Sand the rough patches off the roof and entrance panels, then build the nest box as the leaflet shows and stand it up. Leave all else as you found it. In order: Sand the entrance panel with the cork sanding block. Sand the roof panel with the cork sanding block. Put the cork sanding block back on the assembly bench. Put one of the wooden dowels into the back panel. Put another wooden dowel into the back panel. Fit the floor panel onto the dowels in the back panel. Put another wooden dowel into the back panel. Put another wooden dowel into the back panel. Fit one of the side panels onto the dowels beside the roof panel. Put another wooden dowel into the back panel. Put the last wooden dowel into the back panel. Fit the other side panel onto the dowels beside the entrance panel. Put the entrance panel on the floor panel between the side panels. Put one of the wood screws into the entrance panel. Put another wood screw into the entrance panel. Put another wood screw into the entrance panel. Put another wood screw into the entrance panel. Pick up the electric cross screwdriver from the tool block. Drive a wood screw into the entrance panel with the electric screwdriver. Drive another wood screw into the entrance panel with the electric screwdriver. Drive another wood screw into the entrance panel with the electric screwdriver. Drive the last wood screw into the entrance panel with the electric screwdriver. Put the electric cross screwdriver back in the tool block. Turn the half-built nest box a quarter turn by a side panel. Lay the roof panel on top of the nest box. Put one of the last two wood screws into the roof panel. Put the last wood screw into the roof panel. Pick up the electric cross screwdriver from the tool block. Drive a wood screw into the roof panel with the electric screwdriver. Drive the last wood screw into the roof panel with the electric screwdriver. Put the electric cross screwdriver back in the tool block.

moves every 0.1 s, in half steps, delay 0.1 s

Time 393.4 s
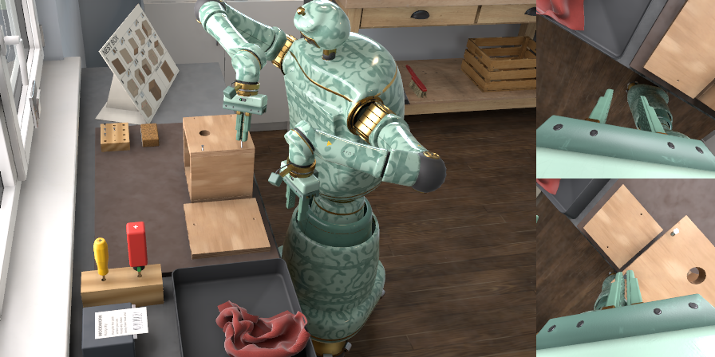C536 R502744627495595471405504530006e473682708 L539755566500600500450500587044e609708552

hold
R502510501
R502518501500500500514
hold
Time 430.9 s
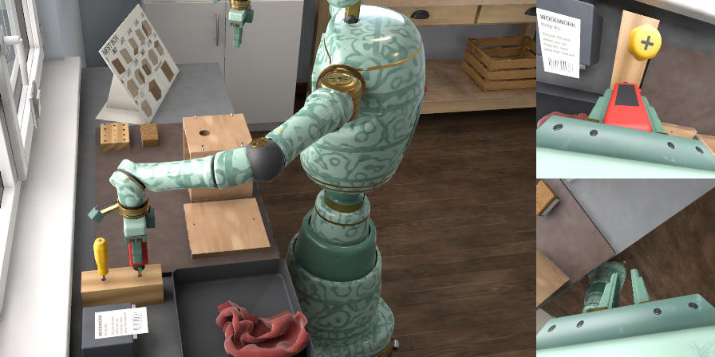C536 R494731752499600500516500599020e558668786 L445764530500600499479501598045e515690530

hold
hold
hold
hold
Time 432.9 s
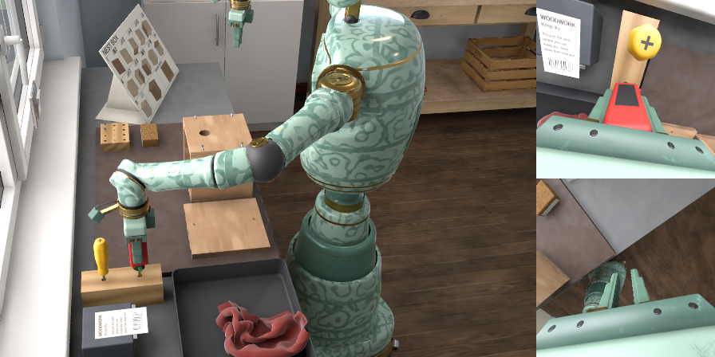C536 R494731752499600500516500599020e558668786 L445764530500600499479501598045e515690530

L500498502502498500500
L500498500502490500500
L500498498500482500500
L500498500500478500500
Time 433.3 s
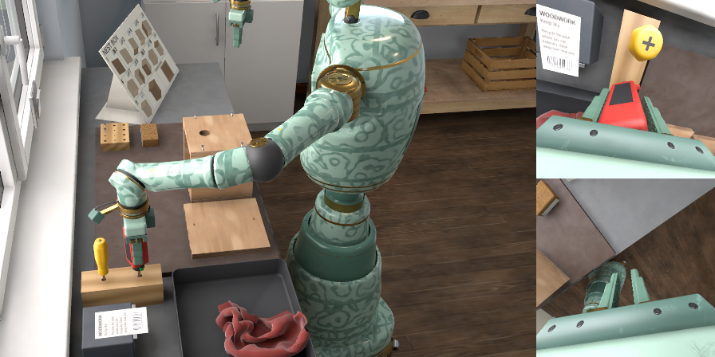C536 R494731752499600500516500599020e558668786 L445763530500600500472500596056e515690530

L500498500500480500500
L500500500500488500500
hold
L502500500500498500500
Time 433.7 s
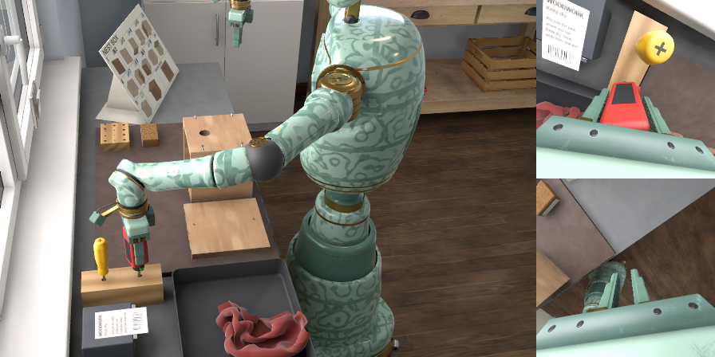C536 R493731752499600500516500599020e558668786 L444764530500600500463500593056e515690530

L502498500500500500460
L500498500500500500460
L500498502500500500490
L500498502500500500490
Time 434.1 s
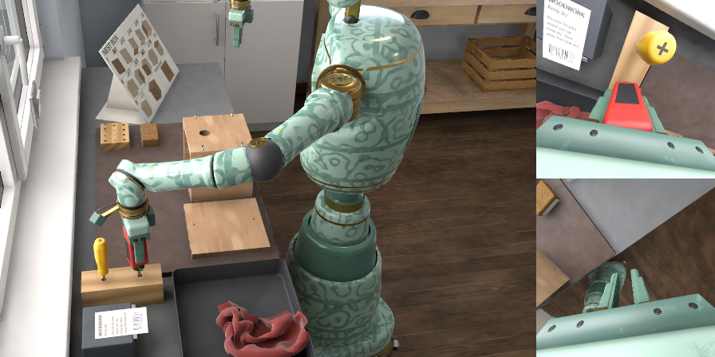C536 R493731752499600500516500599020e558668786 L445763530500600500463500593045e515690530

L500498500500500502490
hold
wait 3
L500496500
L500494500500500500515
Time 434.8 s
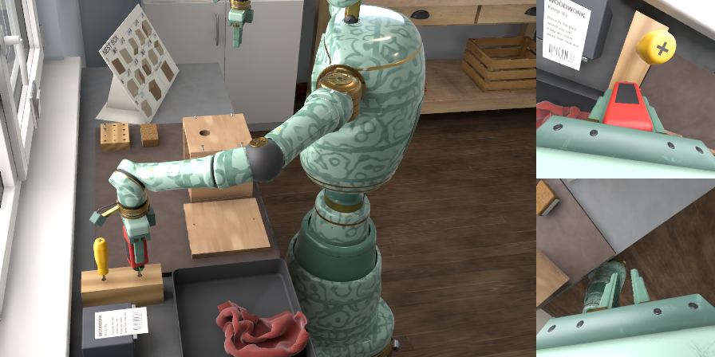C536 R494731752499600500516500599020e558668786 L445763530500600500463500593045e515690530

hold
hold
hold
hold
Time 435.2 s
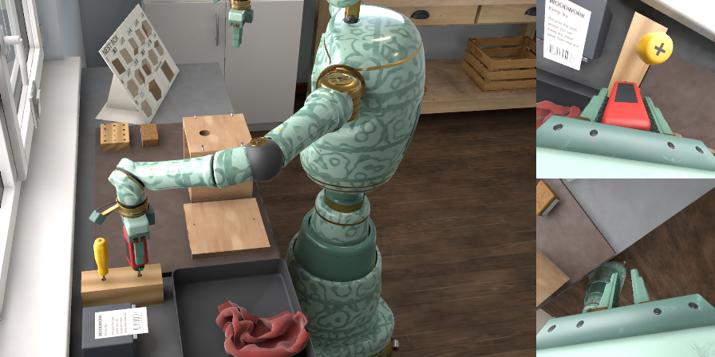C536 R494731753499600500516500599020e558668786 L444763530500600500463500593060e515690530

L500500500500492500500
L500500500500482500500
L500498500500478500500
L500498500500480500500
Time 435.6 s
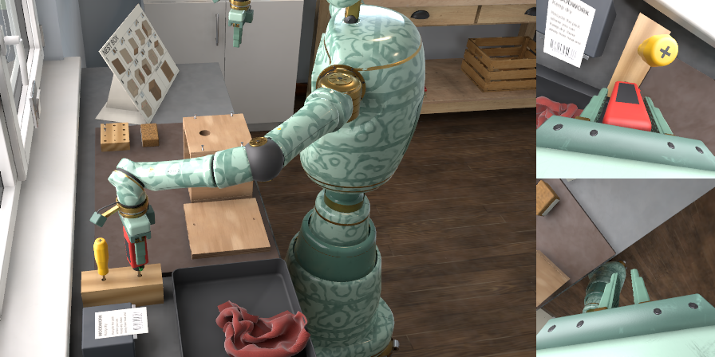C536 R493731752499600500516500599020e558668786 L444763530500600500454500589060e515690530

L500502500500488500500
L500504500
hold
hold
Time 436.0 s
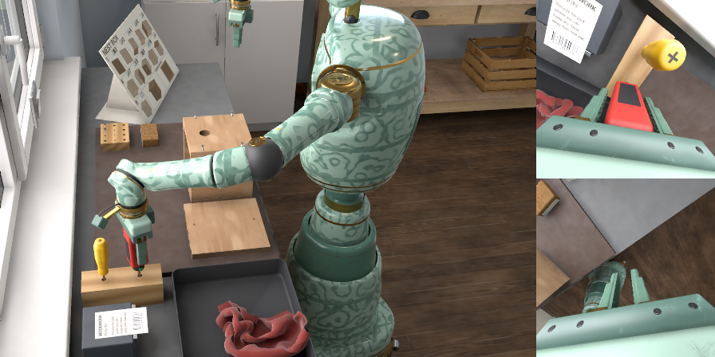C536 R493731752499600500516500599020e558668786 L444763530500600500449500586060e514690530

L500498500500500500460
L500498500500500500460
L500500500500500500460
L500500500500500500490
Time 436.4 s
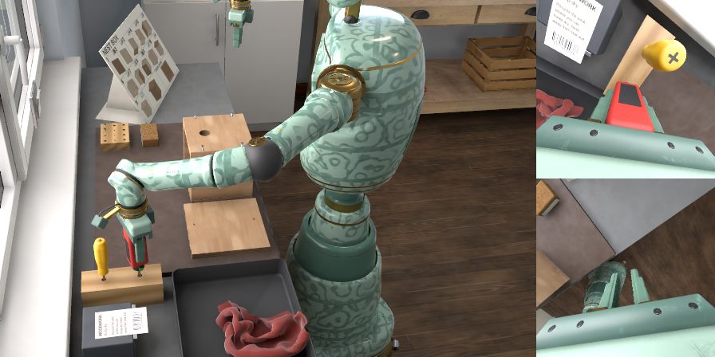C536 R494731752499600500516500599020e558668786 L444763530500600500449501586042e514690530

L500500500500500502490
L500500500500500502490
hold
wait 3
L500456500
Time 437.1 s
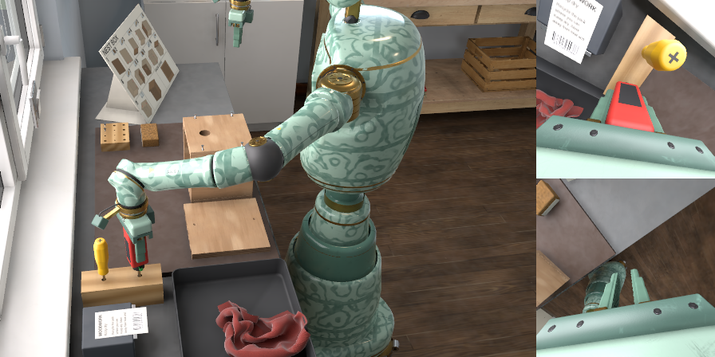C536 R494731752499600500516500599020e558668786 L444763530500600499449501586042e514690530

L500414500
L500390502
L503394510
L515414544500498500500
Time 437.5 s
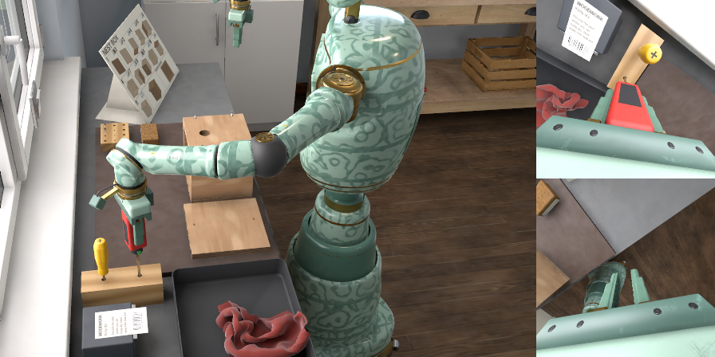C536 R494731752499600500516500599020e558668786 L444744531499600500449500586042e517685528

L528438583500496498500
L534450606500494500500
L535450610500494500500e504478497
L537450610502494500500e496476503
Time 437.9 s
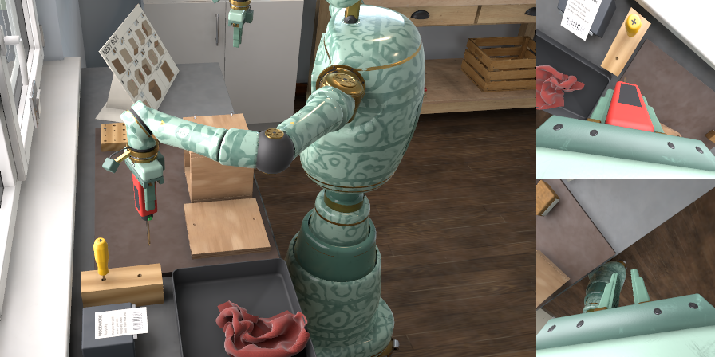C536 R493731752500600500516500599020e558668786 L450733550499600499445500584042e520681527

L537450610502494498500e487474510
L537452610500494498500e482472517
L535452610500496500500e477470520
L535454612500494500500e470466527
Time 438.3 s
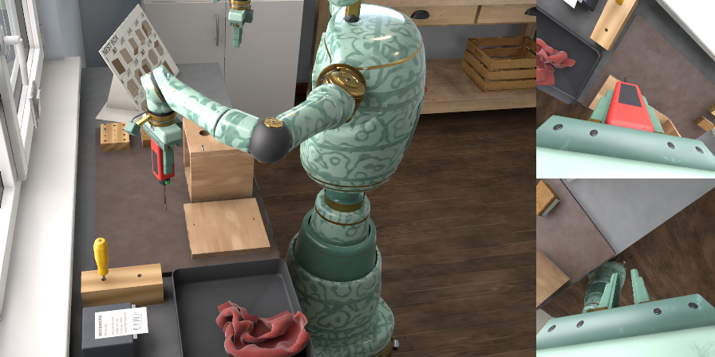C536 R494731752500600500516500599020e558668786 L458724573499600499442500582042e516676530

L535452610500494500500
L537450610500494500500
L537452610500494500500
L537452612500494500500
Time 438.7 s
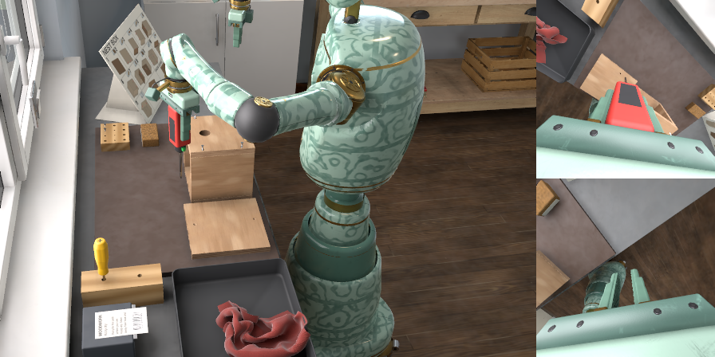C536 R493731752500600500516500599020e558668786 L465715592499600498439500579042e511669535

L537454610502494500500
L536458606502494500500
L533466596500496500500
L521480562
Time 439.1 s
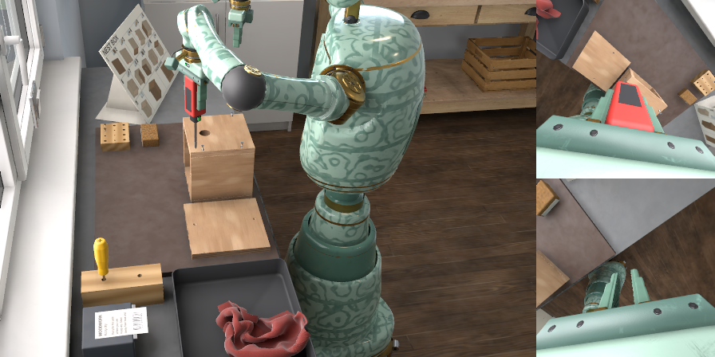C536 R493731752500600500516500599020e558668786 L473706617498600498435500576042e502656551

L510490525
L502496502
hold
hold
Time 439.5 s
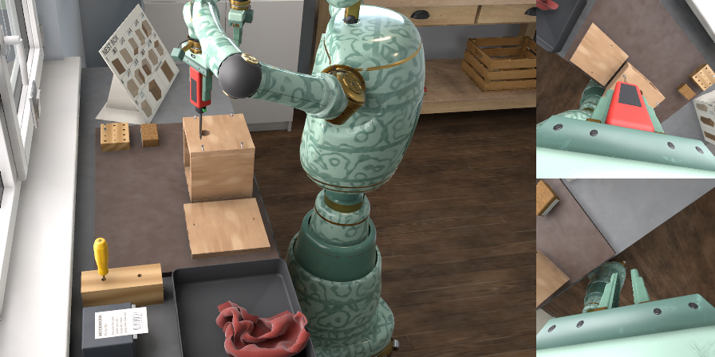C536 R493731752500600500516500599020e558668786 L474706620498600498435500576042e501654553

hold
L500496502
L500496502
hold
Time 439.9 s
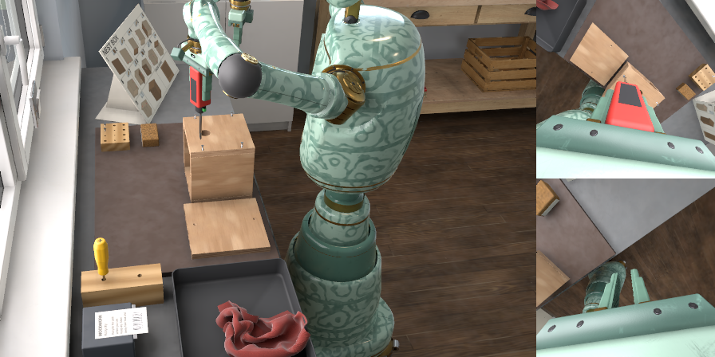C536 R493731753499600500516500599020e558668786 L473705620498600498435500576042e501654554

L502496502
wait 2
L508512499
L512526498500498502500
L510528499
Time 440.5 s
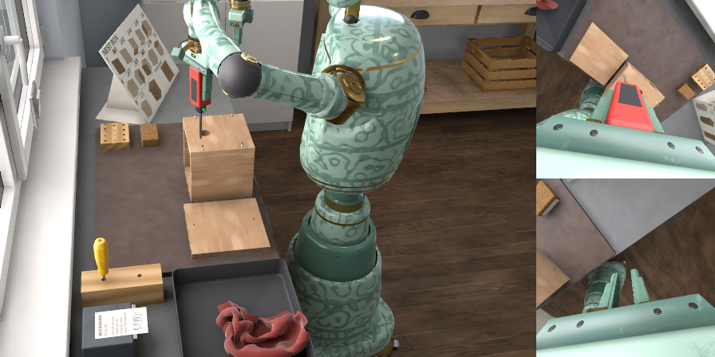C536 R493731753499600500516500599020e558668786 L474707620498600498435500576042e501655553

L504520499
L502516500
L502516500
L500520498
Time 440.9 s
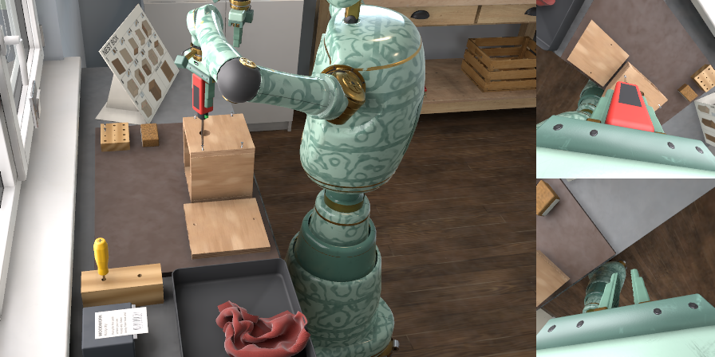C536 R494731753499600500516500599020e558668786 L475710620497600498435499576042e500656553

L500522498
L500520498
hold
hold
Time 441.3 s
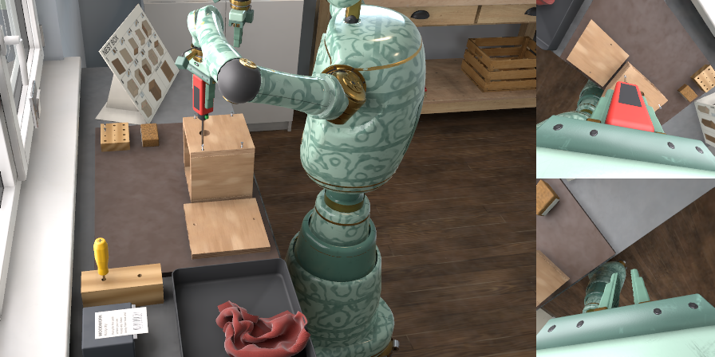C536 R494731753499600500516500599020e558668786 L475711620497600498434499575042e500657553

hold
L498522498
hold
L500522500
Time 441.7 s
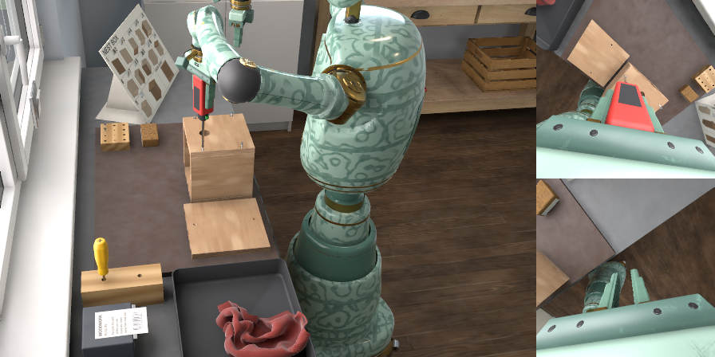C536 R494731753499600500516500599020e558668786 L475711620498600498434500575042e500657553

L498522500502502500500
hold
L498520498
hold
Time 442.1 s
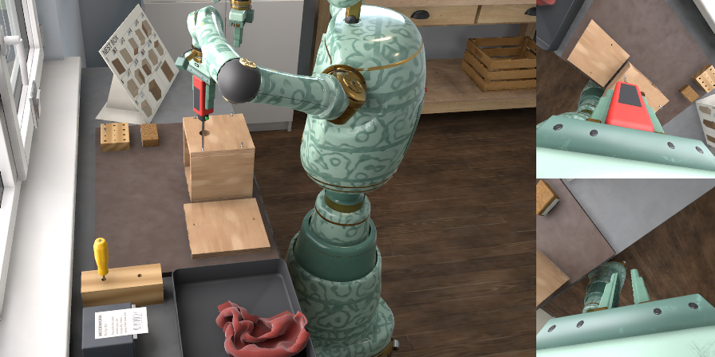C536 R494731753499600500516500599020e558668786 L475712620498600498434500575042e500657553

hold
hold
hold
L500518500
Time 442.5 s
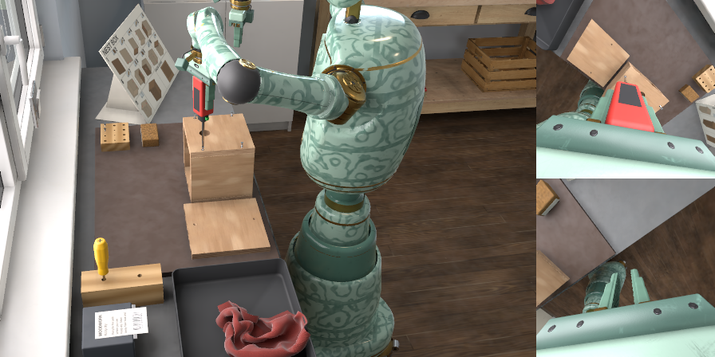C536 R494731753499600500516500599020e558668786 L475712620498600498434500575042e500657553

L500520500
L500522500
L498522500
hold
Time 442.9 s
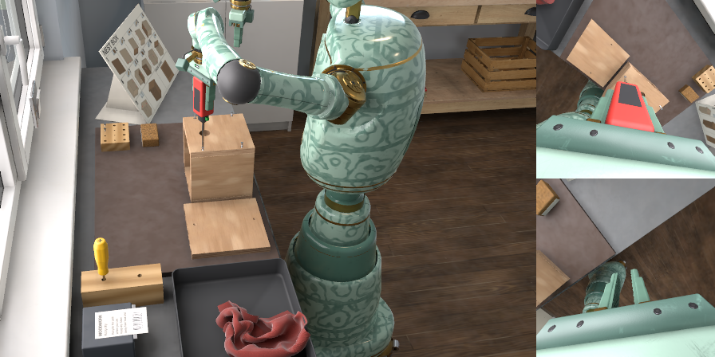C536 R494731753499600500516500599020e558668786 L476713620497600498434500575042e500657553

hold
hold
L498520500
L498520500
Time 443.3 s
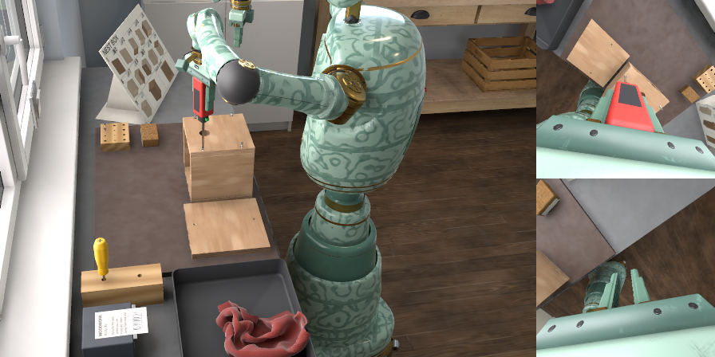C536 R494731753499600500516500599020e558668786 L475713620498600498434500575042e500658553

hold
L500520500
hold
L498520500
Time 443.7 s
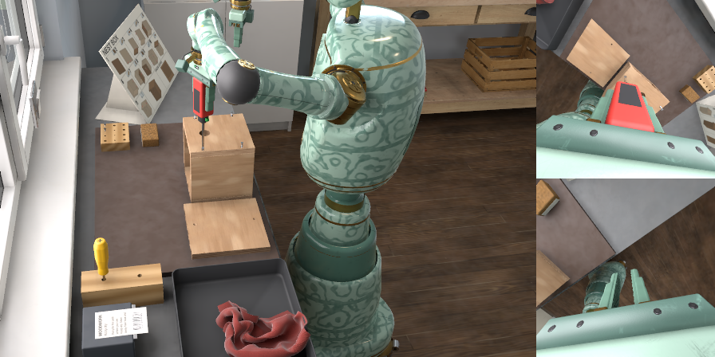C536 R494731753499600500516500599020e558668786 L476713620497600498434500575042e500658553

hold
L498520500
hold
hold
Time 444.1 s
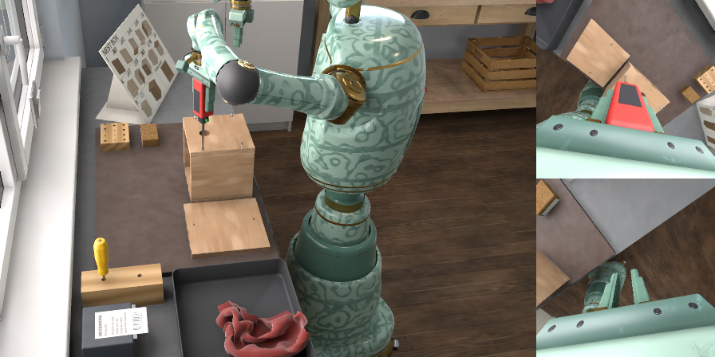C536 R494731753499600500516500599020e558668786 L475714620498600498434500575042e500658553

hold
L498518498
hold
hold
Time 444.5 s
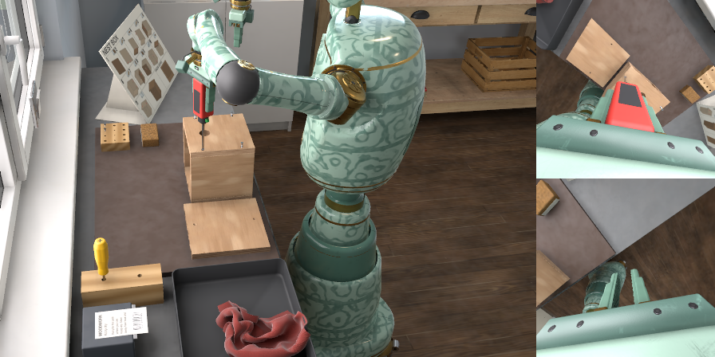C536 R494731753499600500516500599020e558668786 L475714620498600498434500575042e500658552

L498518500
hold
hold
hold
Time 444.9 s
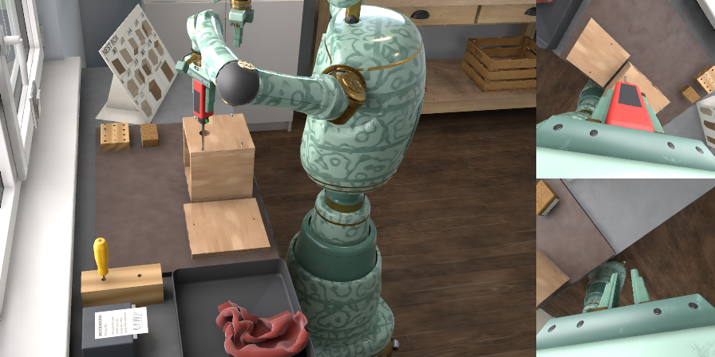C536 R494731753499600500516500599020e558668786 L475714620498600498434500575042e500658553

hold
hold
L498518498
hold
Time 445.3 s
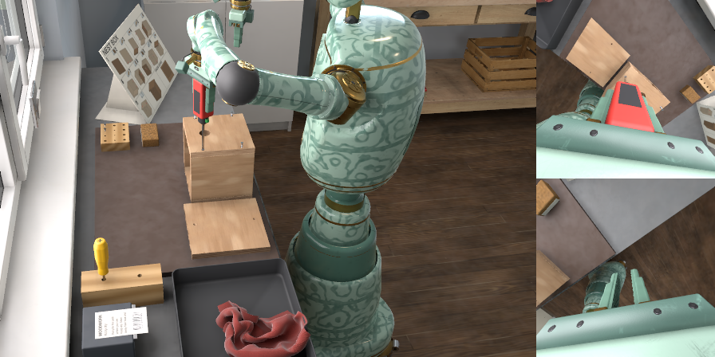C536 R494731753499600500516500599020e558668786 L475714620498600498434500575042e500658553

hold
hold
hold
hold
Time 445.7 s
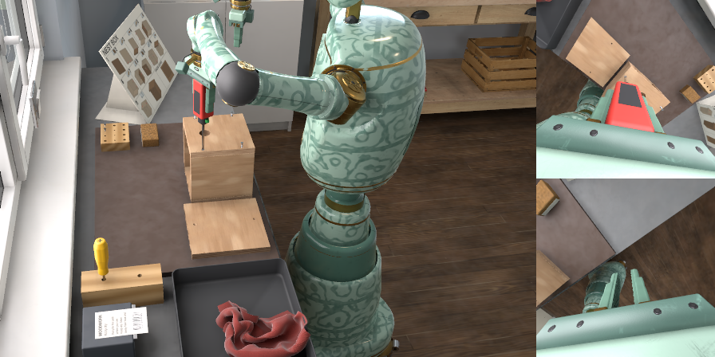C536 R494731753499600500516500599020e558668786 L475714620498600499434500575042e500658552

hold
hold
L498516498
hold
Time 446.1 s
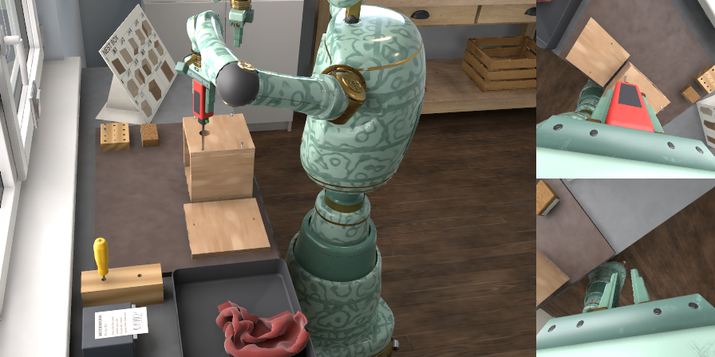C536 R494731753499600500516500599020e558668786 L475714620498600499434500575042e500659552

hold
hold
hold
L498518498
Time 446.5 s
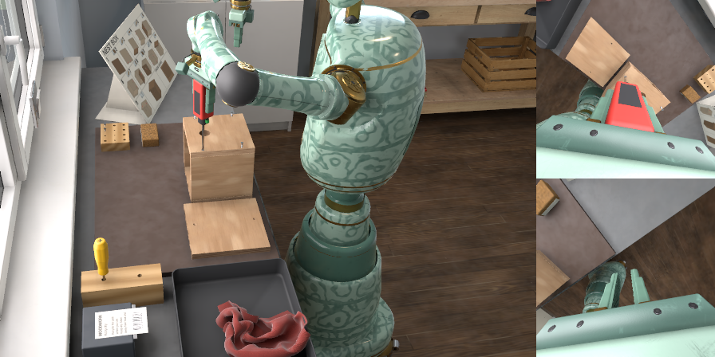C536 R494731753499600500516500599020e558668786 L476715620498600499434500575042e500659552

hold
hold
hold
hold
